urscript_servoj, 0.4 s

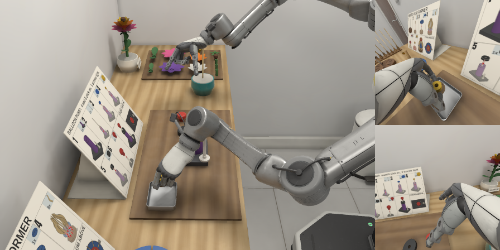R joints 78 67 -103 91 30 -9 128, 789 -257 213, 17 64 -75, 96 -26 0, 74, tips 9 -10 133, 17 112 134, 7 47 80, -11 43 71. L joints 48 29 -52 79 13 -92 123, 780 234 77, 31 -12 -94, -36 -93 0, 18, tips 16 -26 122, 18 -73 123, 7 -49 68, -11 -46 60. Torso joints 721. Base. Camera 569 1084 906, 12 -81 -58, -99 -14 -2
servoj([1.3680, 1.1609, -1.8052, 1.5808, 0.5255, -0.1636, 2.2412]) # right
rq_move(74) # right
set_thumb([0.009, -0.010, 0.133]) # right
set_index([0.017, 0.112, 0.134]) # right
set_middle([0.007, 0.047, 0.080]) # right
set_ring([-0.011, 0.043, 0.071]) # right
servoj([0.8370, 0.5046, -0.8989, 1.3710, 0.2340, -1.6038, 2.1493]) # left
rq_move(210) # left
set_thumb([0.016, -0.026, 0.122]) # left
set_index([0.018, -0.073, 0.123]) # left
set_middle([0.007, -0.049, 0.068]) # left
set_ring([-0.011, -0.046, 0.060]) # left
set_torso([0.721])
set_base([0.000, 0.000, 0.0000])

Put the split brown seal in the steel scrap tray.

servoj([1.3699, 1.1610, -1.8075, 1.5807, 0.5269, -0.1623, 2.2406]) # right
set_thumb([0.008, -0.010, 0.133]) # right
set_index([0.016, 0.112, 0.134]) # right
set_middle([0.006, 0.047, 0.080]) # right
servoj([0.8397, 0.4882, -0.8968, 1.3137, 0.2247, -1.5888, 2.1725]) # left
rq_move(248) # left
set_thumb([0.017, -0.038, 0.119]) # left
set_index([0.019, -0.061, 0.119]) # left
set_ring([-0.011, -0.046, 0.061]) # left
set_base([0.000, 0.000, -0.0002])
